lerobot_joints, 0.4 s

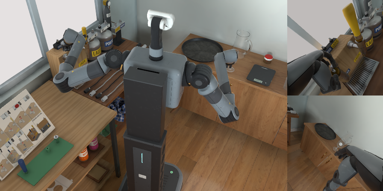R joints -1 37 -1 127 28 -83 22, 511 -325 212, 0 0 -100, 100 0 0, 96, tips 17 -13 122, 29 106 123, 6 107 125, -18 107 121. L joints -48 55 47 121 46 -74 50, 301 657 275, 0 0 -100, -57 -82 0, 10, tips 17 -27 107, 25 -63 109, 6 -44 68, -13 -40 60. Torso joints 724. Base. Camera -1064 -322 1395, 69 24 -68, 32 -95 -1
{"right_j1.pos": -0.7, "right_j2.pos": 36.9, "right_j3.pos": -1.2, "right_j4.pos": 126.8, "right_j5.pos": 27.9, "right_j6.pos": -83.1, "right_j7.pos": 21.9, "right_grip.pos": 100, "right_thumb_x.pos": 16.8, "right_thumb_y.pos": -12.7, "right_thumb_z.pos": 121.9, "right_index_x.pos": 29.1, "right_index_y.pos": 106.0, "right_index_z.pos": 123.5, "right_middle_x.pos": 5.6, "right_middle_y.pos": 107.0, "right_middle_z.pos": 124.6, "right_ring_x.pos": -18.0, "right_ring_y.pos": 106.8, "right_ring_z.pos": 121.1, "left_j1.pos": -48.0, "left_j2.pos": 55.2, "left_j3.pos": 47.0, "left_j4.pos": 121.4, "left_j5.pos": 45.7, "left_j6.pos": -73.7, "left_j7.pos": 49.5, "left_grip.pos": 11, "left_thumb_x.pos": 17.5, "left_thumb_y.pos": -26.9, "left_thumb_z.pos": 107.2, "left_index_x.pos": 25.5, "left_index_y.pos": -63.5, "left_index_z.pos": 108.7, "left_middle_x.pos": 5.6, "left_middle_y.pos": -43.5, "left_middle_z.pos": 67.9, "left_ring_x.pos": -13.2, "left_ring_y.pos": -40.1, "left_ring_z.pos": 59.8, "t1.pos": 724.1, "forward.pos": 0.0, "left.pos": 0.0, "turn_left.pos": 0.0}

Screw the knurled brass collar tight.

{"right_j1.pos": -0.4, "right_j2.pos": 36.9, "right_j3.pos": -1.5, "right_j4.pos": 126.7, "right_j5.pos": 27.7, "right_j6.pos": -83.4, "right_j7.pos": 22.0, "right_grip.pos": 100, "right_thumb_x.pos": 16.8, "right_thumb_y.pos": -12.7, "right_thumb_z.pos": 121.9, "right_index_x.pos": 29.1, "right_index_y.pos": 105.9, "right_index_z.pos": 123.5, "right_middle_x.pos": 5.6, "right_middle_y.pos": 107.0, "right_middle_z.pos": 124.6, "right_ring_x.pos": -18.0, "right_ring_y.pos": 106.8, "right_ring_z.pos": 121.1, "left_j1.pos": -47.4, "left_j2.pos": 57.6, "left_j3.pos": 54.8, "left_j4.pos": 108.3, "left_j5.pos": 83.9, "left_j6.pos": -66.8, "left_j7.pos": -13.6, "left_grip.pos": 0, "left_thumb_x.pos": 17.4, "left_thumb_y.pos": -32.0, "left_thumb_z.pos": 105.1, "left_index_x.pos": 24.5, "left_index_y.pos": -56.5, "left_index_z.pos": 105.7, "left_middle_x.pos": 5.6, "left_middle_y.pos": -44.5, "left_middle_z.pos": 64.0, "left_ring_x.pos": -13.3, "left_ring_y.pos": -41.9, "left_ring_z.pos": 56.7, "t1.pos": 723.4, "forward.pos": 0.0, "left.pos": 0.0, "turn_left.pos": 0.0}
